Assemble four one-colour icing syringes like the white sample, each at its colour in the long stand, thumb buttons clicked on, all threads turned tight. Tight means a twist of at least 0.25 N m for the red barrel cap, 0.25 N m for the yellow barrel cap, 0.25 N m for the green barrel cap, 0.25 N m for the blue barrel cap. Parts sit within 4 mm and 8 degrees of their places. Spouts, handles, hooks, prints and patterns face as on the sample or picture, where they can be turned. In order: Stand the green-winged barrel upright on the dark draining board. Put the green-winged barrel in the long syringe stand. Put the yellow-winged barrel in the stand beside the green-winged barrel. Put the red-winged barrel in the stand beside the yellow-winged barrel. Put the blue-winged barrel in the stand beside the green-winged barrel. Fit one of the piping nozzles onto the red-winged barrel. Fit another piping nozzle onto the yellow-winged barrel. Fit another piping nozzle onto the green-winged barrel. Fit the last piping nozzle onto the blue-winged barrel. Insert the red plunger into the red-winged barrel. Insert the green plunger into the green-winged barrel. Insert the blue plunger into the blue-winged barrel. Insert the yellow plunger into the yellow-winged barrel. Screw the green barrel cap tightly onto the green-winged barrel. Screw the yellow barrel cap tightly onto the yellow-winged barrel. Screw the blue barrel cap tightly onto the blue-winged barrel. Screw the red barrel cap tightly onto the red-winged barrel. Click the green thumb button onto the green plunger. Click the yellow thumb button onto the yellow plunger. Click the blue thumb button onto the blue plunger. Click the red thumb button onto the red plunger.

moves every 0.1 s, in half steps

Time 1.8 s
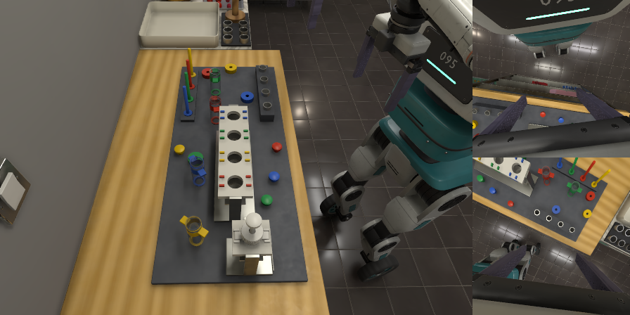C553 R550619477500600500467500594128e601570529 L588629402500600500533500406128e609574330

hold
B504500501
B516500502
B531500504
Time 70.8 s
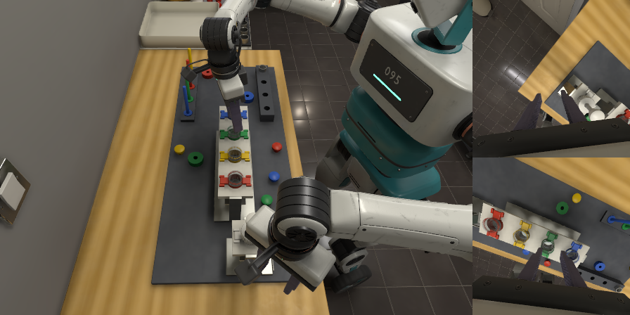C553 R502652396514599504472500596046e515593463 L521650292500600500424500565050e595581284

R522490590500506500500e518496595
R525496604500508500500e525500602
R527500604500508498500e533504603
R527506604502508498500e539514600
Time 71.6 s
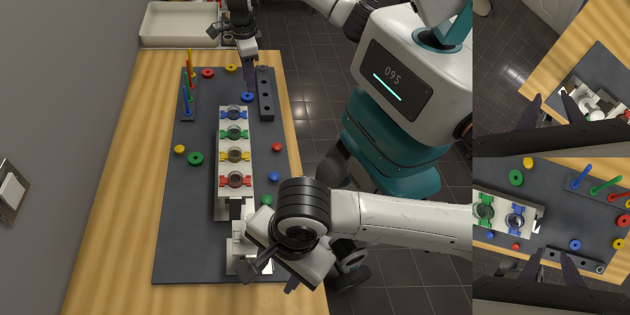C553 R513656441514599502483500599046e532600506 L521650292500600500424500565050e595581284

R527534600502508498500
R525534600502508500500
R525532600500506500500
R525530600500506498500
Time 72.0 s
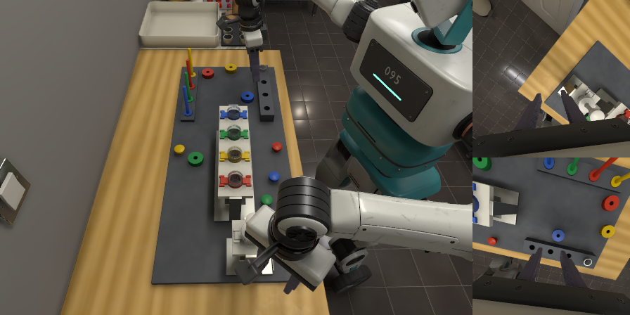C553 R519663463514599501489501599046e549608522 L521650292500600500424500565050e595581284

R525532598502508498500
R525532598502508500500
R527532600502506500500e592530530
R527530600502506500500e589532523
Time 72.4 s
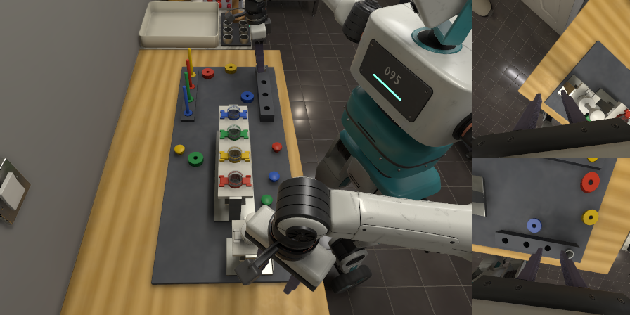C553 R524671485515599500494501600046e570615531 L521650292500600500424500565050e595581284

R522532592502506500500e580528516
R515532565502504500500
R510530535
R503520514502502500500
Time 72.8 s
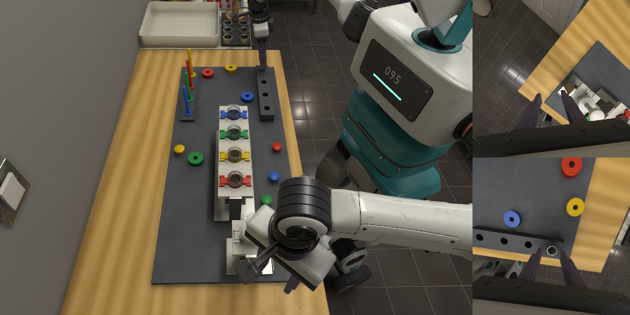C553 R528677497515599500497500600046e583619533 L521650292500600500424500565050e595581284

hold
hold
R500500500
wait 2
R500508500
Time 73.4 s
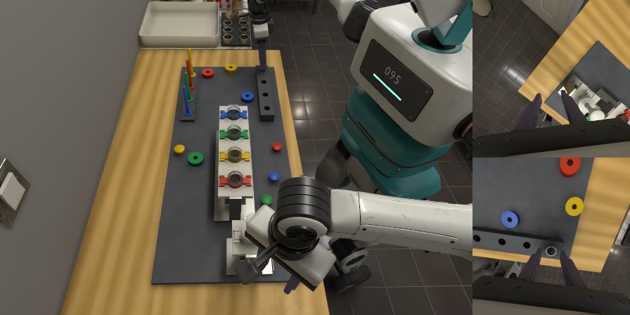C553 R527678498515599501498500600046e583619533 L521650292500600500424500565050e595581284

R500518500
R500522500
R500518500
R500510500
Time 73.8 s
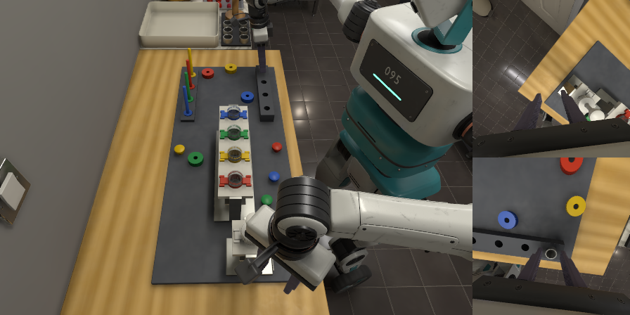C553 R527682498515599501498500600046e583618533 L521650292500600500424500565050e595581284

hold
hold
R500500500500500500478
hold
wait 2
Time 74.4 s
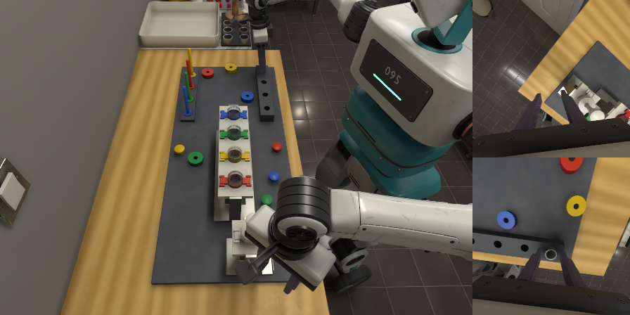C553 R528682498515599501498500600036e583618533 L521650292500600500424500565050e595581284

hold
hold
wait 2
R500476500
R498452496
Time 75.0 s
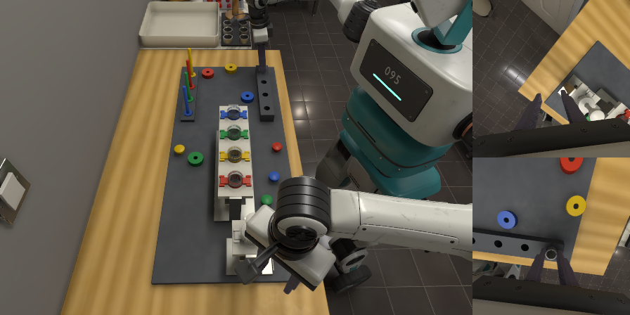C553 R528680498515599501498500600029e583618533 L521650292500600500424500565050e595581284

R491438473
R484432445
R476442422
R470456409
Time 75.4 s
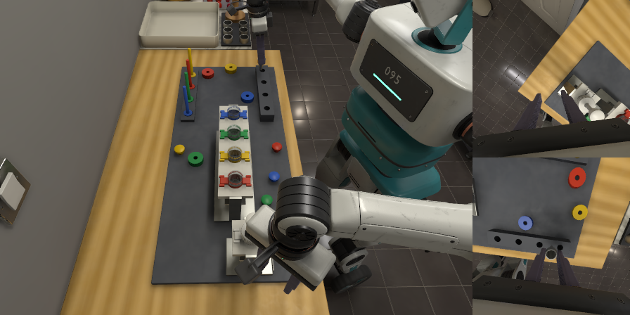C553 R524667487515599501498499600029e572615531 L521650292500600500424500565050e595581284

R468464403
R467464401
R469464401
R469462401
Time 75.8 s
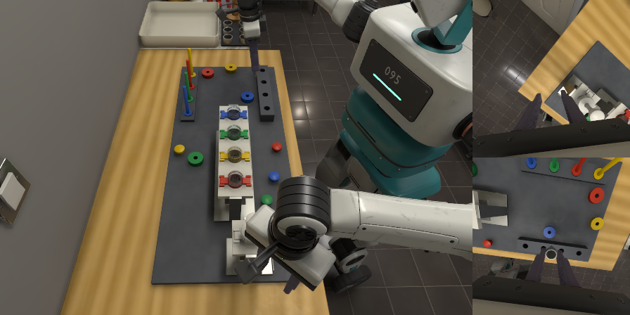C553 R517658466515599501498499600029e551608523 L521650292500600500424500565050e595581284

R469462401e419462440
R469464401
R467462401
R469462401
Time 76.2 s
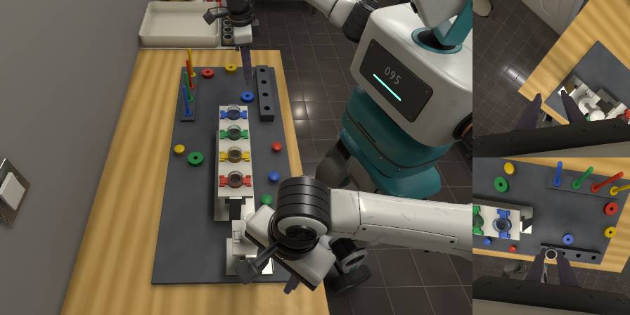C553 R510650444516599501498499600029e534600508 L521650292500600500424500565050e595581284

R470464403
R470466403
R467470401e458468412
R470480405e467472413
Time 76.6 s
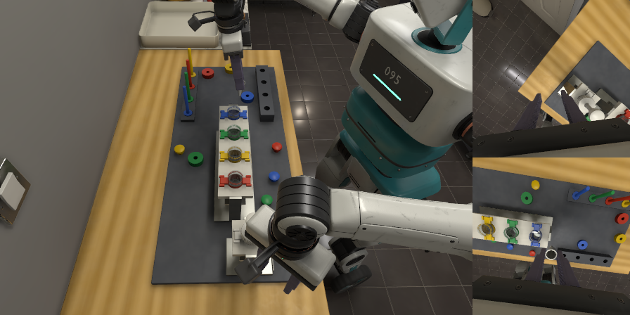C553 R503643422516599501498499600029e522593488 L521650292500600500424500565050e595581284

R478500430e477488436
R486518459e488502467
R492516485
R498506496
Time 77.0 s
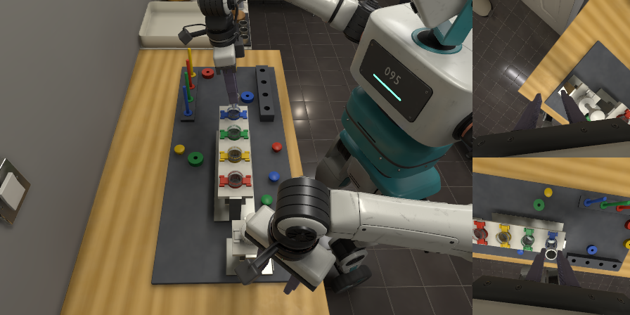C553 R500644411515599501498499600029e519592478 L521650292500600500424500565050e595581284

hold
hold
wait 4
R500500502
hold
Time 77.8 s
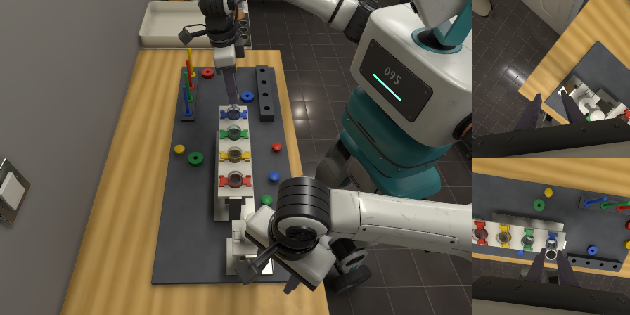C553 R500644411515599501498500600029e519592479 L521650292500600500424500565050e595581284

hold
hold
R500516498
R500532498
